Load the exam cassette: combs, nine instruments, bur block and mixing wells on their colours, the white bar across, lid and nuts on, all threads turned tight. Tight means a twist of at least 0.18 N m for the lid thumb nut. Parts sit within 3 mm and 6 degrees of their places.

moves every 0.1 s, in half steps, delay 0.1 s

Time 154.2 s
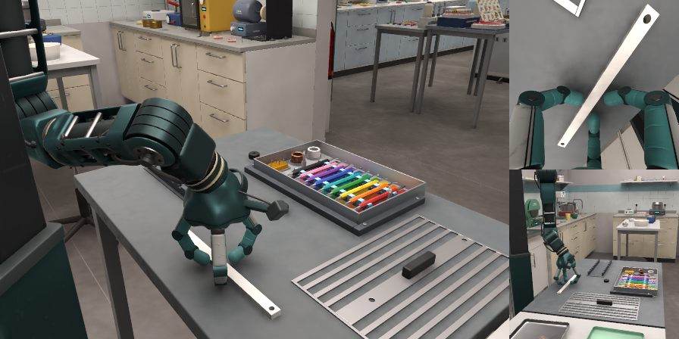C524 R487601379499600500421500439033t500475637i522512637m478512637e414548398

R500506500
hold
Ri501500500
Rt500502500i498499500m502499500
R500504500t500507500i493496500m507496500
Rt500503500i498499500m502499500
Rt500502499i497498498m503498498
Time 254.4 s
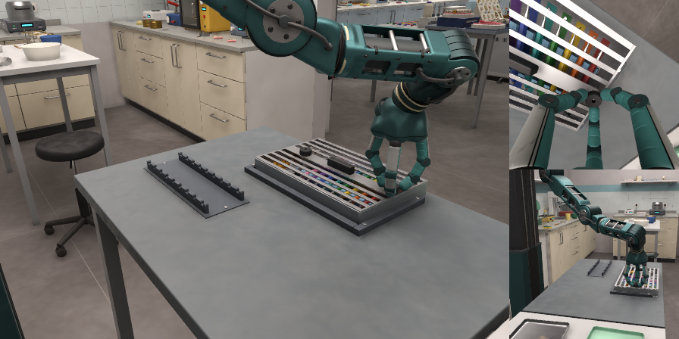C524 R562588424501600500565500424024t500480653i517510652m483510653e510512401

R500500500500536500500t500506497i494496497m508496496
R500498500500570500500t500507497i492495496m509495495
R500498500500590500500i493496497m509495495
R500498500500598500500
R500498500501602498500
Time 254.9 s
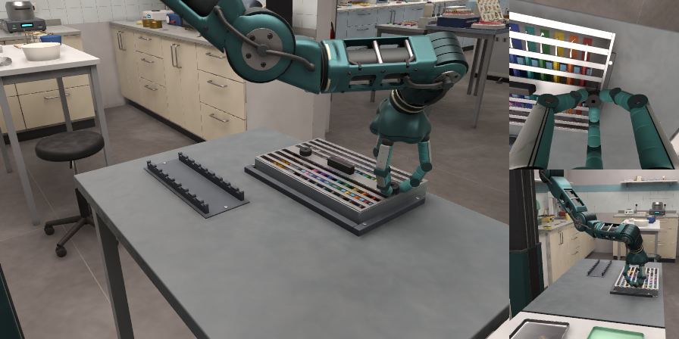C524 R562588424500600499511499401021t500480652i516509651m484509652e499525398

R500498500501602498500t500508496i493496496m510494495
R500498500501602498500t500509496i491495496m511493494
R500498500500602500500t500510496i490494495m513492494
R500498500500602500500m513492493
R500498500501600498500t500508497i492495496m511494495
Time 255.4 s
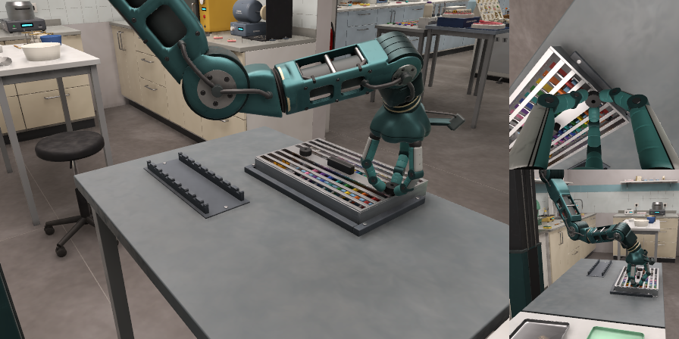C524 R562588423499600500428499431021t500481652i516509651m484509652e485536400

R502498501501568498500t500503499i497498499m504497498
R502498501501530498500t500499500i501500500m499500500
Rt500499500
R502498501t500498500i501501500m499501500
Rt500498499i502501499m499501499
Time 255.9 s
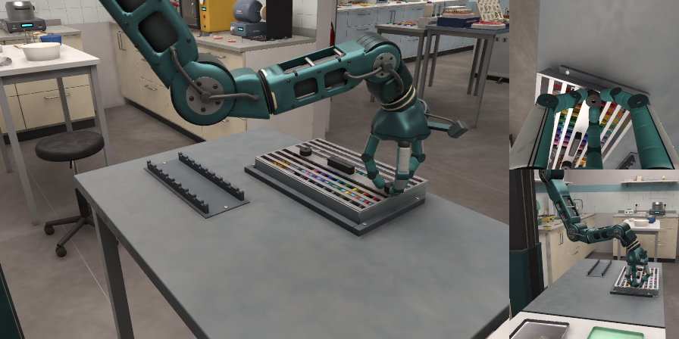C524 R562588423501600500410501456025t500479652i517510652m481511653e482538401

hold
Rt500499500i501501500
R498502499499498502500
R498502499499468502500
R498500499499428502500m499500500
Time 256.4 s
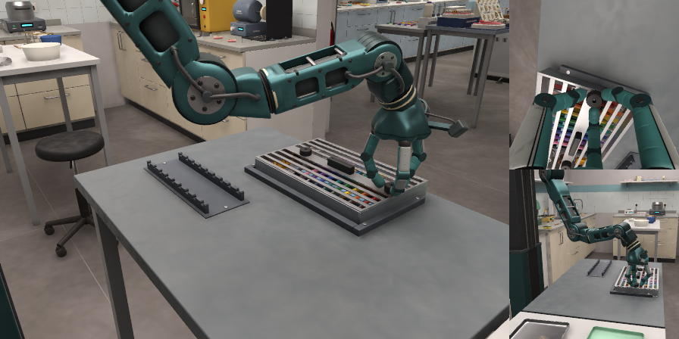C524 R562588424500600500414500449028t500477652i519511652m481511652e483537401

R501500498500404500500t500499500i501501500
R500500500500398500500
R500500500500398500500i502501501m499501501
R502500501500398500500
R502500501502398501500
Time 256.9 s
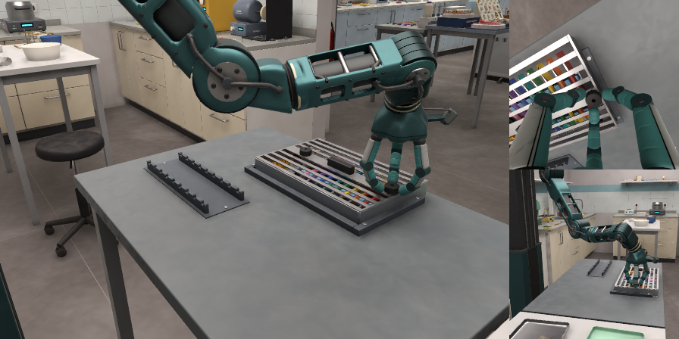C524 R562588424500600499486499401031t500476652i521512652m479512653e493530398

R503498499502398501500t500501500i499500500m502499500
R501498498500404500500t500504500i496498500m505497500
R500500500500412500500
R499500502500430500500t500504500i496498500m504498500
R500498500500462500500t500501500i498499499m503498499
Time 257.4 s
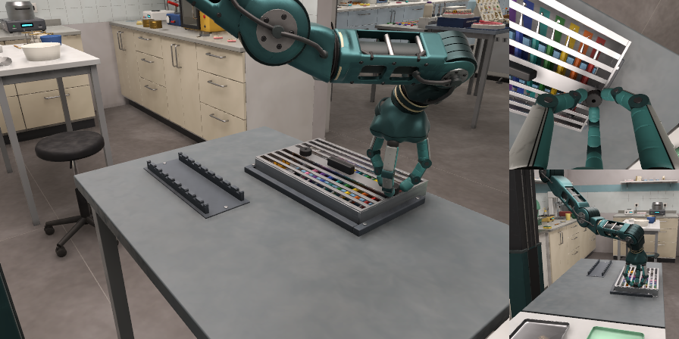C524 R562588424501600500561500421024t500479652i518510653m483510653e509513401

R500500500500504500500t500505498i494496497m507496496
R500500500500548500500t500509496i489493494m512493493
R500500500500578500500t500510495i488493493m513492492
R498500499500594500500i489494494
R498498499500600500500
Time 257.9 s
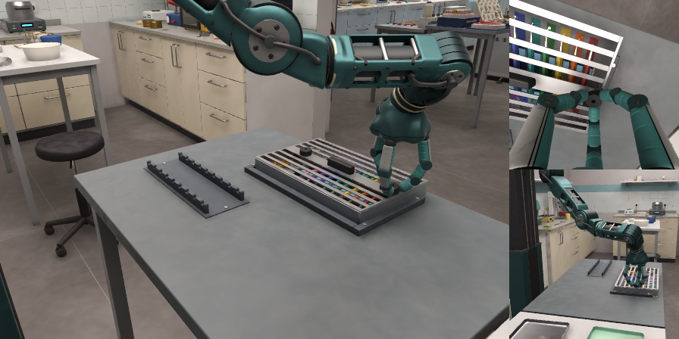C524 R562588424500600500524500403021t500481652i516509651m484509652e501523399

R500498500500602500500i490494495m512493494
R500498500500602500500
R500498500501602498500
R499498502501602498500
R499498502501602498500
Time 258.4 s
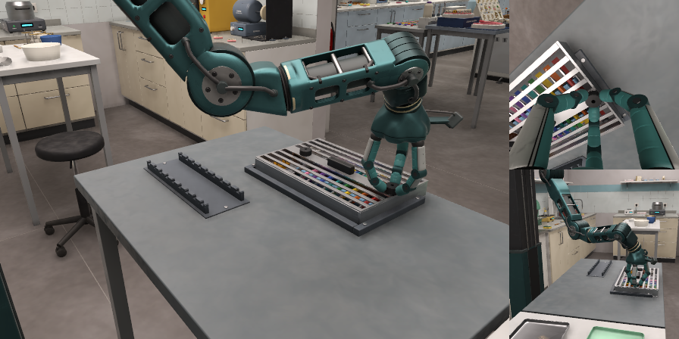C524 R562588424500600500431500428021t500481652i516509651m484509652e486535399

R500498500501592498500
R502498501501558498500
hold
R502498501
hold
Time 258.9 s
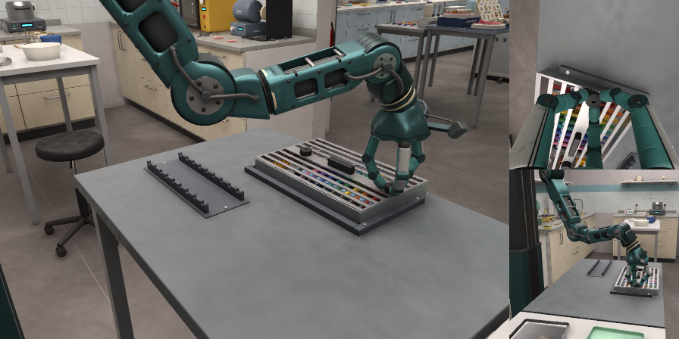C524 R562588424501600500410501456021t500481651i516509651m484509652e482538401

Rt500506497i493496496m509494495
Rt500502499i498499499m503498499
Rt500499500i501500500m499500500
R500498500t500499500i501501500m499501500
Rt500498500i501501500m498501500
Rt500498500i501501500
hold
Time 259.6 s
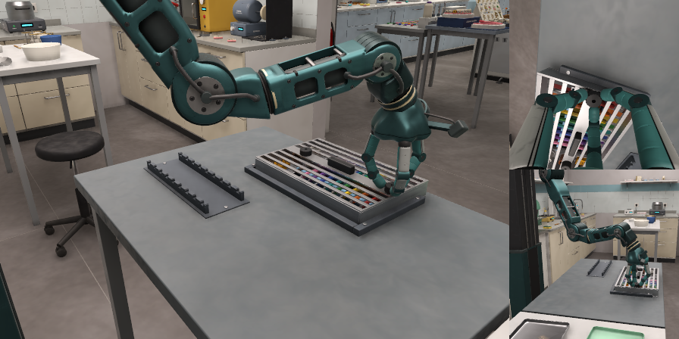C524 R562588424501600500410501456027t500478652i518511652m481511653e482538401

hold
R498500499499492502500i501501500m498501500
R498502499499456502500t500499501i502501501
R500500500499420502500
R501500498500402500500
R503500499500398500500t500499500
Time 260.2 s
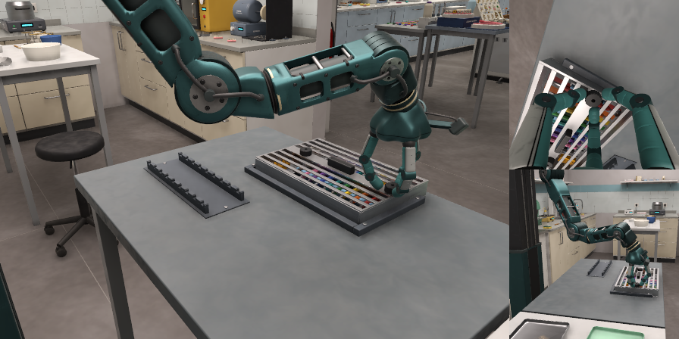C524 R562588424500600499440499420030t500477653i520512653m480512653e486535399

R502500501500398500500
R502498501500398500500
R500500500500398500500
R500500500502400501500t500504500i497498500m503498500
R500500500502406501500t500505500i495497500m505497500
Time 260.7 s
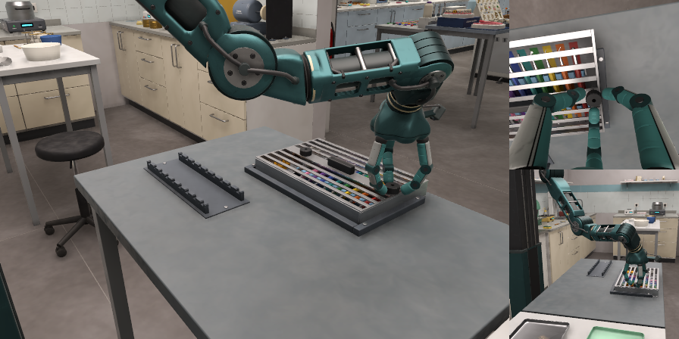C524 R562588424501600499518499402031t500476653i520512653m479512653e501523399

R503498499500414500500t500505500
R502500501500438500500t500502499i497498498m503498498
Rt500506497i493496496m506497496
R500500500500514500500t500508496i491495495m508495495
R500500500500554500500i492495496
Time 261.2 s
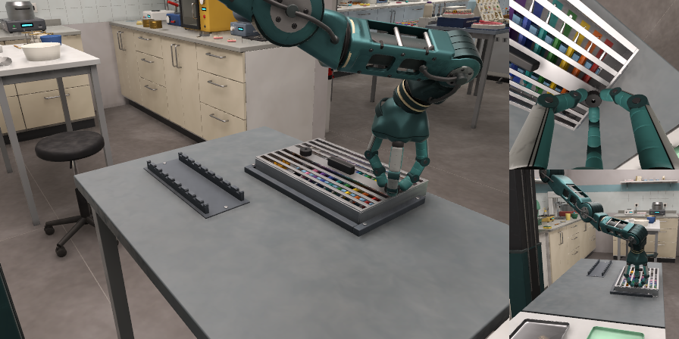C524 R562588424500600500564500424022t500480652i516509652m483510652e510512401

R499498497500580500500m509495496
R499498497500592500500
R498498499500598500500t500508497i492495496
R500498500500602500500t500509496i490494495m510494495
R500498500501602498500t500510496i489494495m511493495
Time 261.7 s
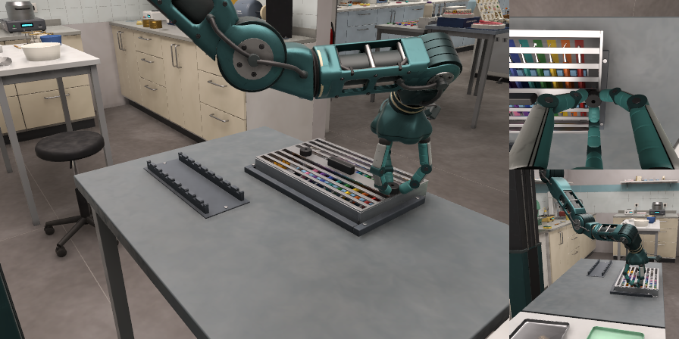C524 R562588424500600499495499400021t500480652i516509652m484509652e494529398

R500498500501602498500i488493494m512492494
R500498500501602498500
R499498502500602500500m512492493
R499498502500590500500t500507497i492496496m508495496
R501498503501554498500t500502499i498499499m502499499
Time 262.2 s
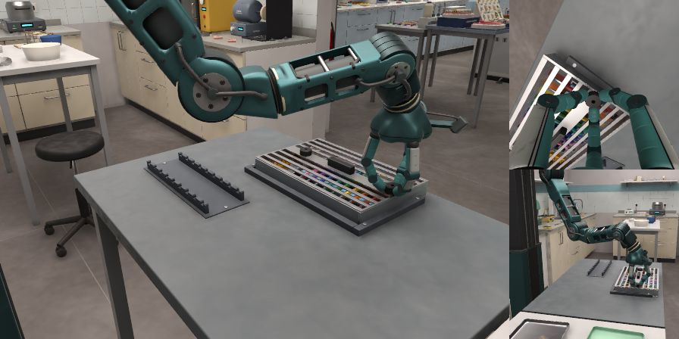C524 R562588423500600500418500442021t500481652i516509652m484509652e483537401

Rt500499500i501500500m499500500
Rt500498500i501501500m499501500
Rt500498500i501501500m499501500
Rt500497500i502501500m498501500
Rt500498500
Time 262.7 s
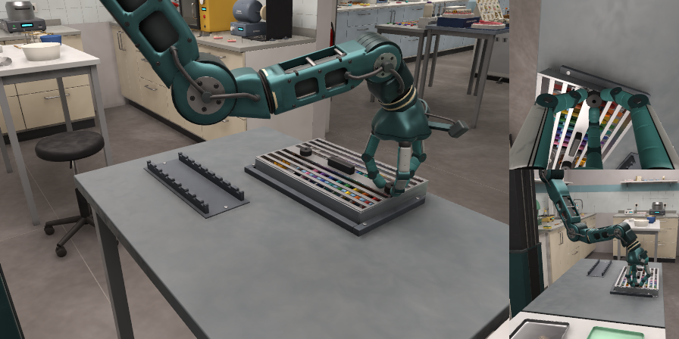C524 R562588424501600500410501455026t500479652i518510652m481511652e482537401

hold
R498500499499488502500i501501500
R499500497499452502500t500499500i502501500m499501500
R499500497500418500500
R501502498500402500500
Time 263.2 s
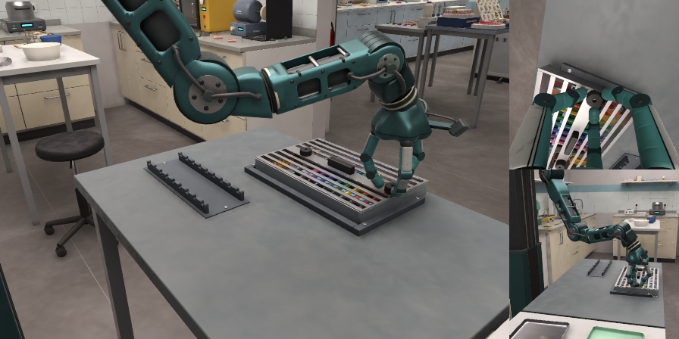C524 R562588424500600499422500437030t500477652i520512652m480512652e484536400

R502500501500398500500
R502500501500398500500
R500500500500398500500
R500500500500398500500
R503498499500400500500t500503500i497498500m503498500
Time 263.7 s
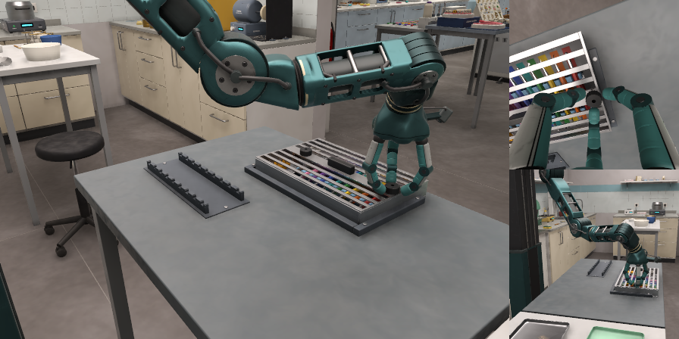C524 R562588424501600499502499400031t500476652i521512652m479512652e498526398

R502498501500410500500t500504500i496498500m504498500
R502498501499418502500i496498500m504498500
R500500500499440502500i499499500m501499500
Rt500502499i497498498m504498498
R498502499500514500500t500507497i492496496m509495496
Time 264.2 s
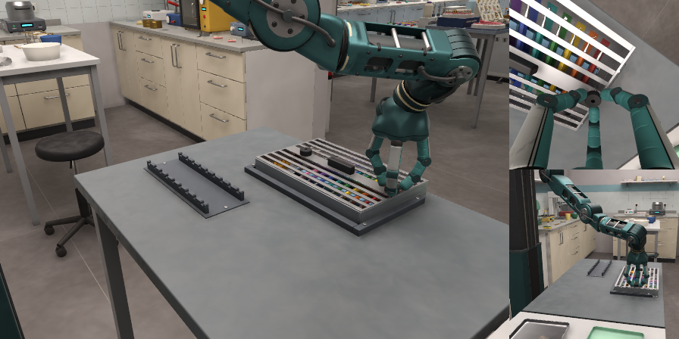C524 R562588424500600500565500424025t500478653i517510652m482510653e511510402

R498500499500552500500t500505498i494497497m507496497
R498500499500576500500i496498498m505497497
R498500499500590500500t500505498i495497498m506496497
R498500499501598498500t500506497i494496497m508495496
R498500499501602498500t500507497i493496497m509495496
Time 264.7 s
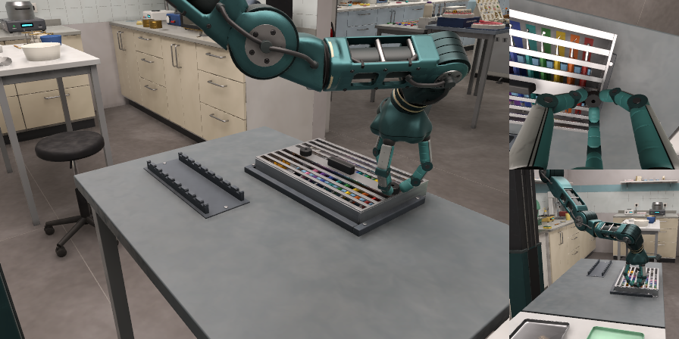C524 R562588424500600499514499401022t500479652i516509651m483510652e497526398

R498500499501602498500t500508497i491495496m510494495
R500498500500600500500t500509496i490494495m512493494
R499498502500600500500
R499500502501602498500
R499498502501594498500
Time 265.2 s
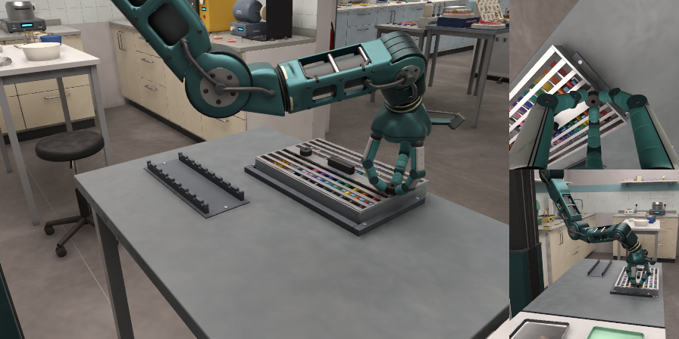C524 R562588423500600499431499428021t500480651i515509651m483510652e484536400

R499498502501558498500
R501498503
hold
hold
Rt500506498i493496497m508495496
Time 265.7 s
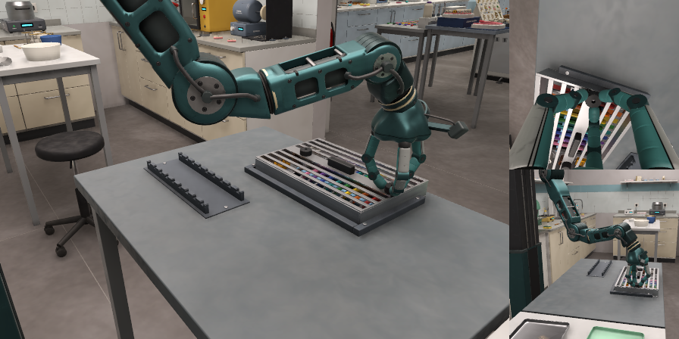C524 R562588423500600500410500456021t500480651i515509651m483510652e482537401

Rt500502499i498499499m502498499
Rt500499500i501500500m499500500
Rt500499500i501501500m499501500
Rt500498500i501501500m499501500
hold
Rt500499500
Ri500500499
R498502499500492500500
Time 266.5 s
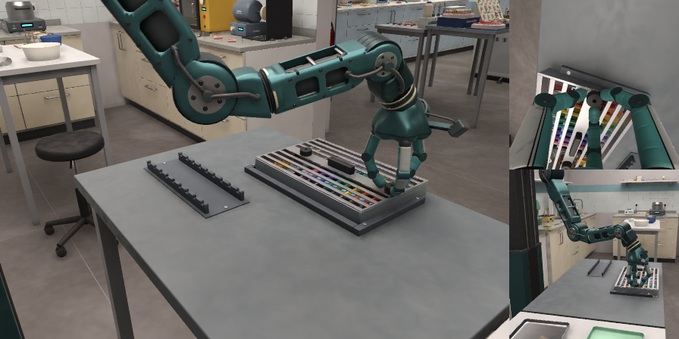C524 R562588424501600500410500456026t500478652i518510652m481511652e482537401

R498502499499456502500
R499502497499420502500
R501498498500400500500
R503500499502398501500i501501501m499501500
R502500501502398501500
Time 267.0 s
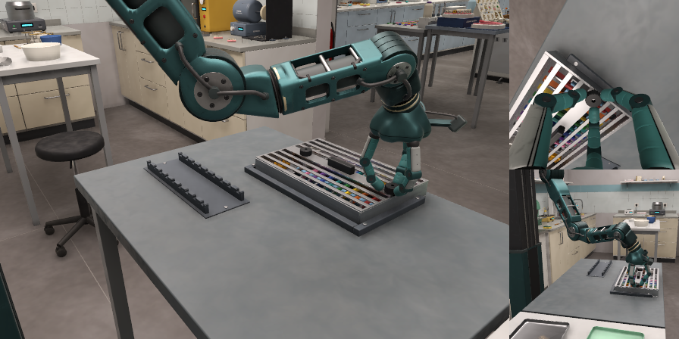C524 R562588424500600499448499414026t500478652i518510651m481511652e489533399

R502500501500398500500i501501501
R500500500500398500500t500499500i501501500
R503498499500402500500t500502501i498499501m502499501
R502498501500410500500t500503501i497498501m504498501
R502498501500416500500t500504500m504498500
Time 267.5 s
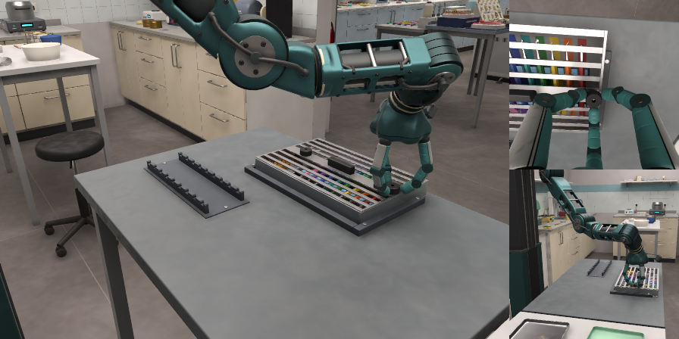C524 R562588424500600500535499406027t500478652i519511652m481511653e505519400

R498500499500438500500t500501499i498499499m502499499
R500500500500470500500t500505497i494497496m507496496
R500500500500508500500t500509495i489494493m512493493
R500500500500548500500t500507497i492496496m508495496
R501498498500574500500
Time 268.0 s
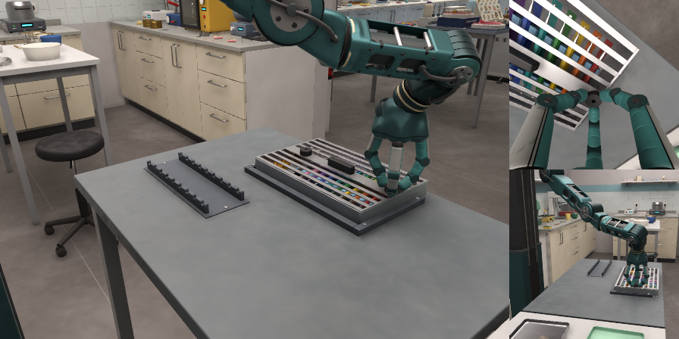C524 R562588424500600500559500419021t500480652i516509651m483510652e507515400

R501498498500590500500i494496497
R500498500500598500500m508495496
R500498500501602498500
R500498500501602498500t500508497i492495496m510494495
R500498500501602498500t500509496i490494495m511493494
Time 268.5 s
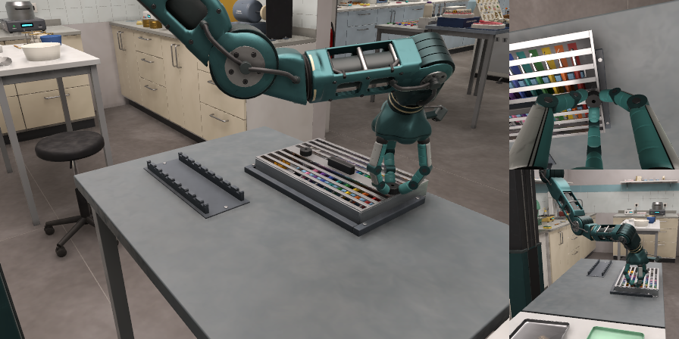C524 R562588424500600499480499402022t500480652i516509651m483510652e492531398

R500498500500600500500
R500498500500602500500
R500498500501596498500t500507497i492495496m509495495
R500498500501562498500t500502499i497498499m503498499
Rt500499500i501500500m499500500
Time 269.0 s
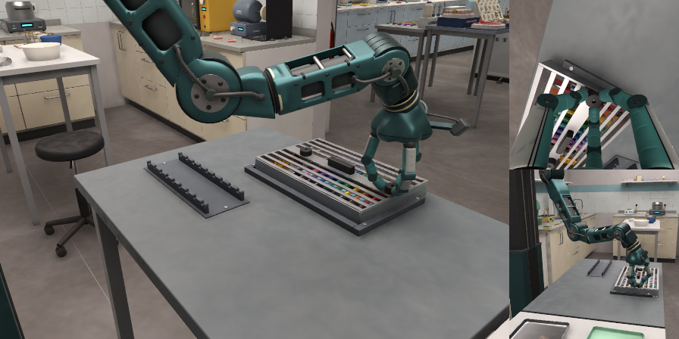C524 R562588424500600500412500452021t500480652i516509651m483510652e482537401

Rt500498500i501501500m499501500
Rt500498500i502501500m499501500
Rt500498500m499501500
R499500502500500500500t500499500
hold
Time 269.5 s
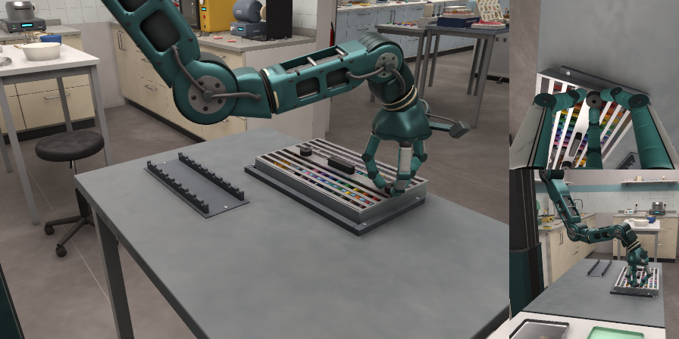C524 R562588424500600500410500456027t500477652i518510652m481511653e482537401

R498500499500494500500i502501500m499501500
R498500499499460502500
R499500497499422502500t500499500i502501500
R501500498500402500500
R503502499500398500500t500499501i501501501
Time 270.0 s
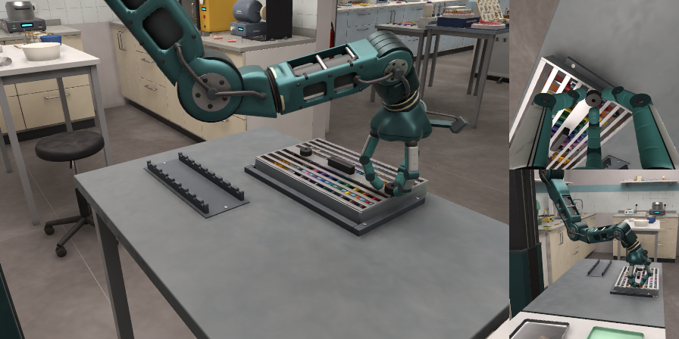C524 R562588423500600499439499421030t500477652i520511652m480512653e486535399

R502500501500398500500
R502498501500398500500
R500500500500398500500
R500500500502400501500t500503500i497498500m503498500
R502498501502408501500t500506500i495497500m505497500
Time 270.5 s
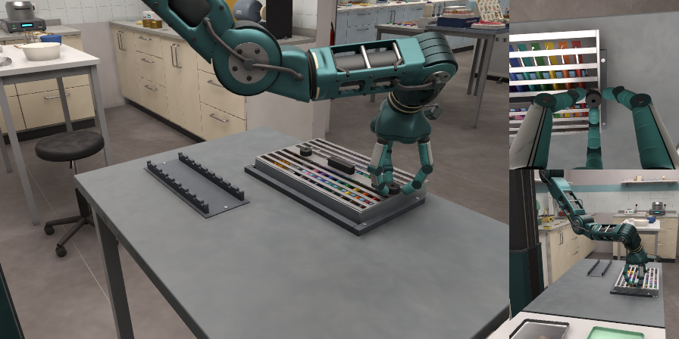C524 R562588424500600499525499403030t500477653i520512653m480512653e501523399

R502498501500418500500
R500500500500436500500t500504498i495497498m504498498
R501500498500464500500t500506496i492496495m508495495
R501500498500500500500t500509495i489494493m511493493
R501500498500540500500t500507497i493496496m508495496
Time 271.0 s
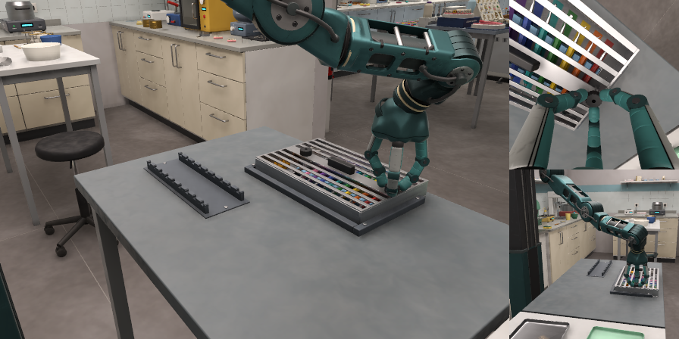C524 R562588424500600500564500423021t500480652i516509651m483510652e511511401

R501498498500570500500
R501498498500588500500i493496497m508495496
R500498500500598500500t500508497i492495496m510494495
R500498500500602500500t500509496i490494495m511493494
R500498500501602498500t500510496m512493494
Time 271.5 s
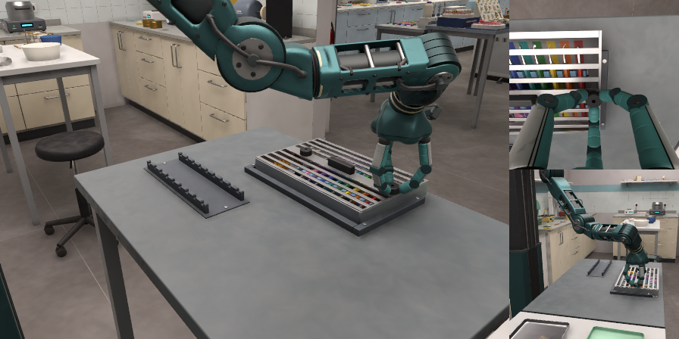C524 R562588424499600499493499400021t500480652i516509651m483510652e496528398

R498498499501602498500
R498498499501602498500
R500498500500602500500
R500498500500598500500
R500498500501568498500
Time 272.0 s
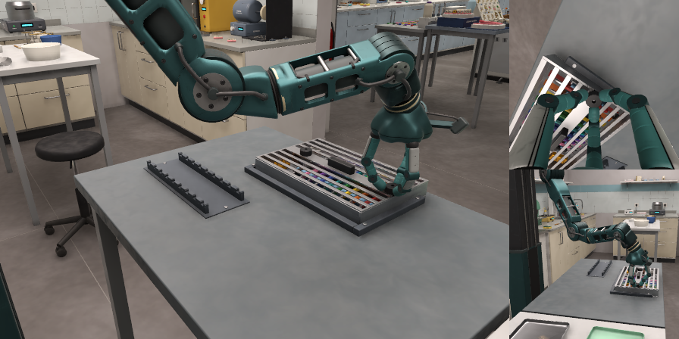C524 R562588424500600500417500444021t500481652i516509651m483510652e483537400

R500498500501532498500
Rt500506498i493496497m508495496
Rm508495496
Rt500505498i494497498m507496497
Rt500502499i497499499m503498499
Rt500500499i500500499m500500499
Rt500499500i501500500m499500500
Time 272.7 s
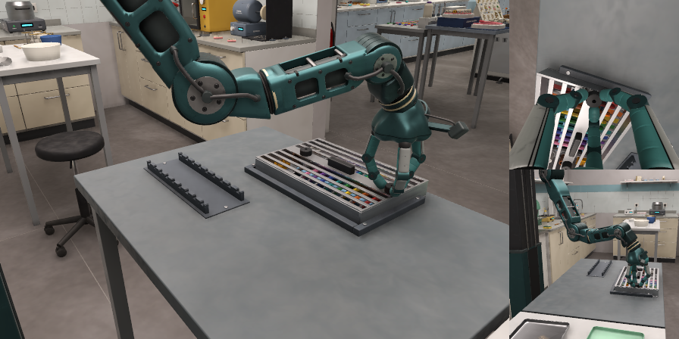C524 R562588424501600500410501456025t500479652i517510652m481511652e482537401

Rt500498500i501501500m499501500
Rt500498500i502501500m498501500
Rt500498500
hold
R500500500500496500500t500499500i502501500
R500500500499466502500t500499500i502501500
R498500499497430501500m499501500
R500500500500406500500t500499500
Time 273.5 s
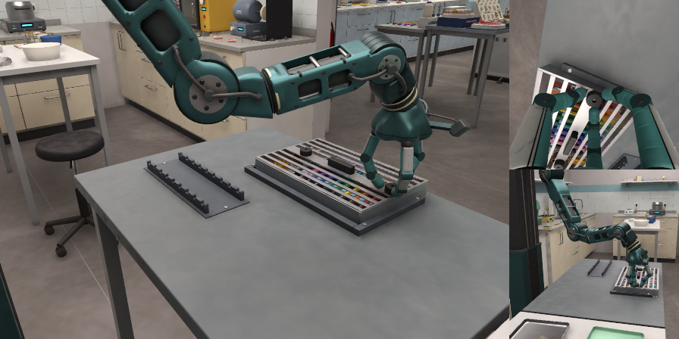C524 R562588424500600499423499436030t500476652i520512652m480512652e484536400

R500500500500398500500
R503500499500398500500
R503500499500398500500
R502500501502398501500
R500498500500398500500t500501500i499500500m501500500
